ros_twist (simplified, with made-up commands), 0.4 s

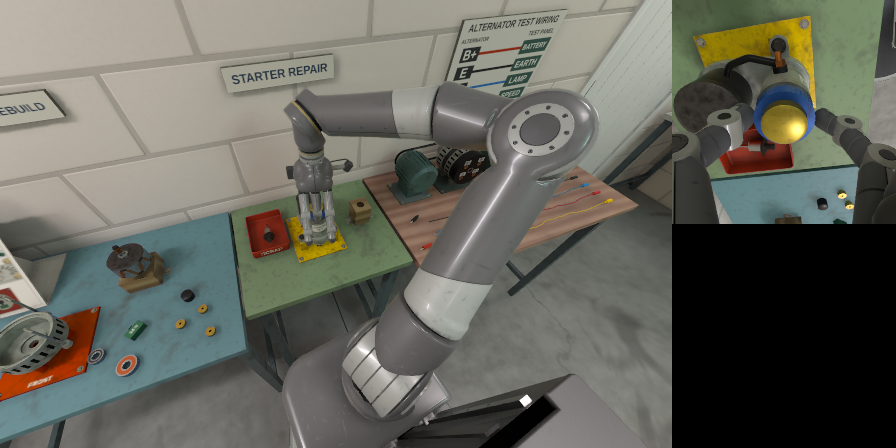R 500 -60 177, 0 0 -100, -95 31 0, 56, tips 0 -41 176, 30 125 157, 0 39 178, -30 124 157. Camera 9 122 722, 58 -29 -76, -45 -89 0

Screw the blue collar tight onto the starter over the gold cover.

twist: {linear: {x: 0.000, y: -0.001, z: 0.000}, angular: {x: 0.00, y: 0.00, z: 0.00}}
gripper: {position: 0.037}
thumb: {thumb_x: 0.000, thumb_y: 0.050, thumb_z: -0.014}
index: {index_x: 0.000, index_y: -0.010, index_z: 0.009}
middle: {middle_x: 0.000, middle_y: -0.075, middle_z: -0.027}
ring: {ring_x: 0.000, ring_y: -0.013, ring_z: 0.010}
